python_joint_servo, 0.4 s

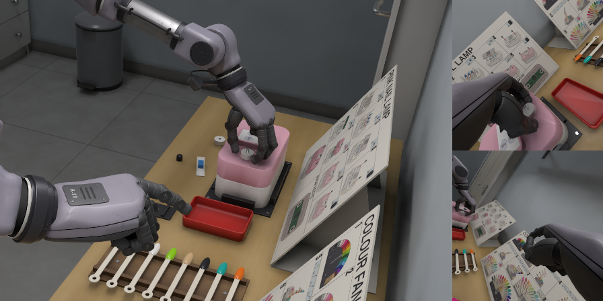R joints -34 23 127 66 -38 -53, 329 -200 293, 35 33 -88, 64 60 48, 0, tips 32 78 95, 26 110 122, 5 41 64, -11 37 59, -27 36 54. L joints -22 13 95 24 -38 -20, 327 323 115, 0 1 -100, -97 24 1, 34, tips 15 -22 124, 23 -71 125, 5 -71 125, -11 -40 66, -27 -38 59. Torso joints 700. Base. Camera 537 -690 759, -20 82 -53, 95 30 10
right.servo_j([-0.588, 0.409, 2.214, 1.150, -0.658, -0.922])
right.gripper.move(0.000)
right.move_thumb(0.032, 0.078, 0.095)
right.move_index(0.026, 0.110, 0.122)
right.move_middle(0.005, 0.041, 0.064)
right.move_ring(-0.011, 0.037, 0.059)
right.move_little(-0.027, 0.036, 0.054)
left.servo_j([-0.376, 0.221, 1.661, 0.414, -0.664, -0.344])
left.gripper.move(0.034)
left.move_thumb(0.015, -0.022, 0.124)
left.move_index(0.023, -0.071, 0.125)
left.move_middle(0.005, -0.071, 0.125)
left.move_ring(-0.011, -0.040, 0.066)
left.move_little(-0.027, -0.038, 0.059)
torso.move(0.700)
base.move(0.000, 0.000, 0.000)

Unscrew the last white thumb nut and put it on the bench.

right.servo_j([-0.587, 0.410, 2.215, 1.149, -0.658, -0.921])
right.move_thumb(0.032, 0.079, 0.095)
right.move_index(0.027, 0.110, 0.122)
right.move_ring(-0.011, 0.037, 0.058)
left.servo_j([-0.194, 0.397, 1.533, 1.040, -1.109, -1.321])
left.gripper.move(0.035)
left.move_middle(0.005, -0.072, 0.125)
left.move_ring(-0.011, -0.040, 0.065)
